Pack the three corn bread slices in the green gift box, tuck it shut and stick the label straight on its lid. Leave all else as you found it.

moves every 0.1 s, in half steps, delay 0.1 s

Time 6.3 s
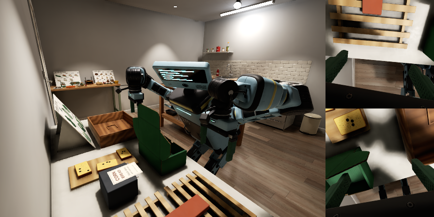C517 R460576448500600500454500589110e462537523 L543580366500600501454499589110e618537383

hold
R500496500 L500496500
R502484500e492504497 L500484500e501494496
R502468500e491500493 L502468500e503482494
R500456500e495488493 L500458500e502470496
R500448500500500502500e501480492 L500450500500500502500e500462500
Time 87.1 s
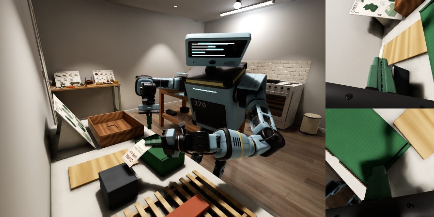C517 R479591436503594466400500490000e459542530 L481584391406519527526594522000e607583389

L531478574510494497500
L531482571511496495500e530478486
L530488568511496495500e520512503
L530494568509494495500e514548518
L531502571509494495500e511566528
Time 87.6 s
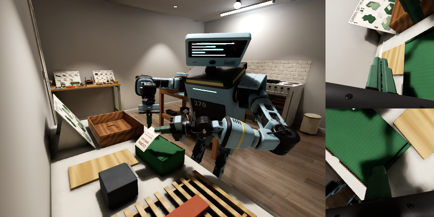C517 R479591436503594466400500490000e459542530 L490579411405520524527591531000e617578385

L531516572509492495500e510568534
L525516558508494499500
L518512536506496499500
L508508517
hold
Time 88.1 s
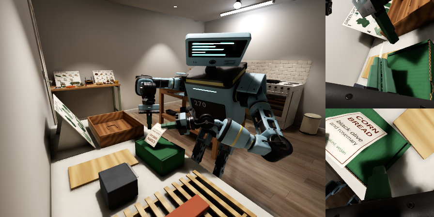C517 R479591436503594466400500490000e459541530 L496582426405522521528588539000e619593393

L500500500
hold
hold
L498502500496502498500
L494506497495506495500
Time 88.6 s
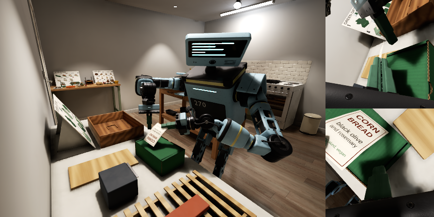C517 R479591436503594466400500490000e459541530 L496582426405522521529588538000e619593393

L492510497493508493500
L493516495489510493500
L498526500493508493500
L504534502
L511536507
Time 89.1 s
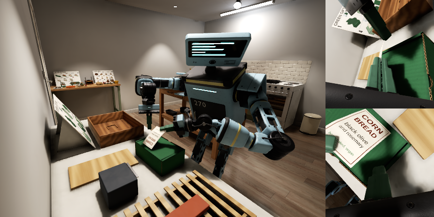C517 R479591436503594466400500490000e459541530 L495587426408529526536588530000e618588390

L515536512498500500500
R501504490 L514534514
R501506476 L515534512
R504512452 L509530507
R507518428 L505524505
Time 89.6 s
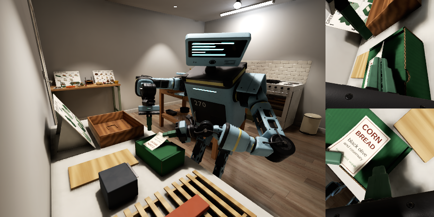C517 R480592433503594466400500490000e460542527 L499597429408529526536588530000e622593392

R508522420 L502514502
R507524426
R507528448 L500500498
R504532472e516512472
R499532490e505510489
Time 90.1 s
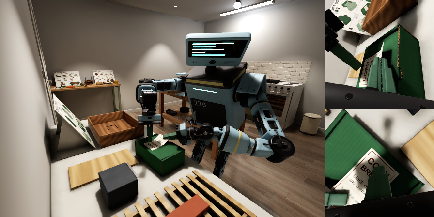C517 R482599415504594466400500490000e468546510 L499599429408529526536588530000e623594393

R500528498
R500520500
hold
hold
R500510500 L500492500500500500513
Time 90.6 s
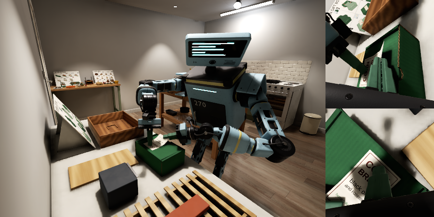C517 R482603414503594465400500490000e469548509 L499599429408529525536588530000e623594393

L500484502
L507486507
L515490512
L524490517
L532486520
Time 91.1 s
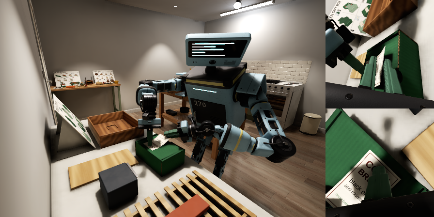C517 R482603414503594465400500490000e469548509 L502596431408529525536588530013e624594393

L539484513
R502506500 L544480500
R506496503 L553476482
R513484510 L558472469
R527482524 L561470463
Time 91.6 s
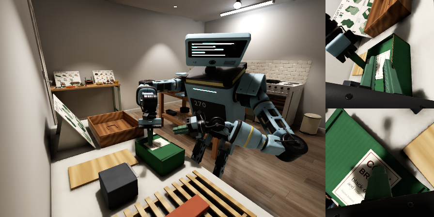C517 R482603415503594466400500490000e468548509 L514590431408529525536588530013e634592392

R540494535 L561470463
R529514526 L559472467
R513526512 L552474470
R504520502 L537482476
L522490485500500500540
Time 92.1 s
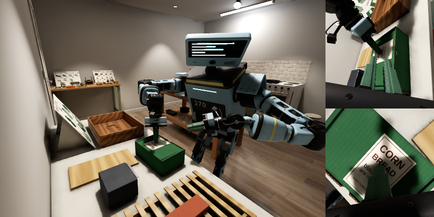C517 R489603420503594465400500490000e466548513 L530583422408529525536588530013e654575388

R503494504e500488500 L509496493502500500540
R511484509 L502500498502500500540
R527484522 L500500500
R542498536
R529512526
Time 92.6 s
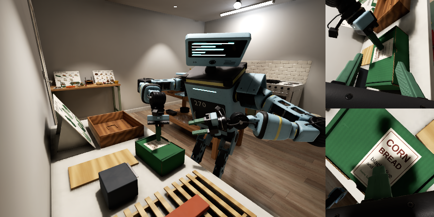C517 R493601424503594466400500490000e465546514 L532582421408529525536588531060e658571389

R511524509
R504520502
hold
hold
R500496500
R502480502502500500540
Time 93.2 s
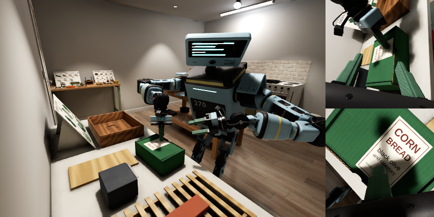C517 R496604427503594465400500490000e465547516 L532582421408529525536588531060e658571389

R500452512500500500540
R500434530500500500540e488462531
R497436558500500500540e481458552
R498448582
R496454592
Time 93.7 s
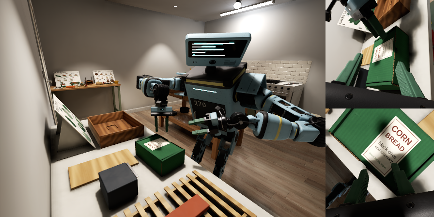C517 R496591434503594466400500490049e462540522 L532582421408529525536588531060e658571389

R498456593
R499458587
R498464576
R499472554
R500484532
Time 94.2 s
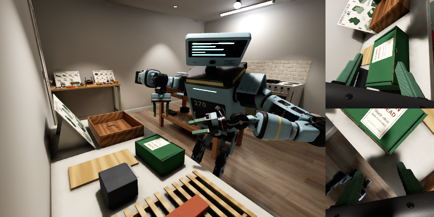C517 R495579458503594465400500490061e457535544 L532582421408529525536588531060e658571389

R498494514
R499498504
hold
hold
hold
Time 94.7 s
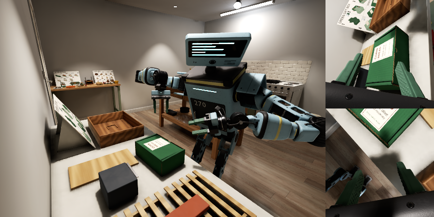C517 R495577462503594466400500490061e457534548 L532582421408529525536588531060e658571389

hold
hold
hold
hold
hold
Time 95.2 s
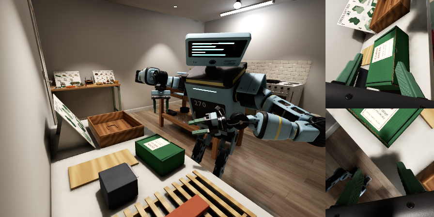C517 R495577462503594466400500490061e457534548 L532582421408529525536588531060e658571389

done
